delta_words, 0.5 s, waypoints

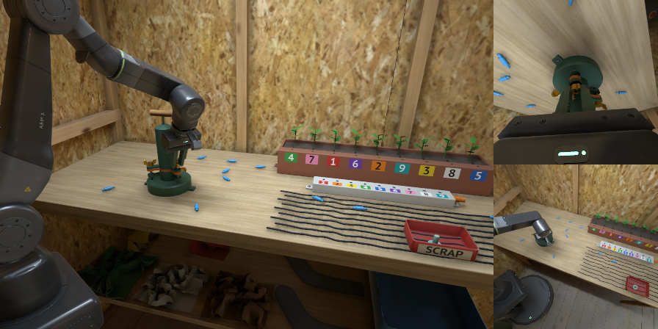R -221 375 928, -27 91 31, -77 -1 -64, 17. Base. Camera 1341, 0 38 93, 100 0 0

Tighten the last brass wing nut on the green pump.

R right 3 up 10 near 4 tipaway 0 open 10 B500500500
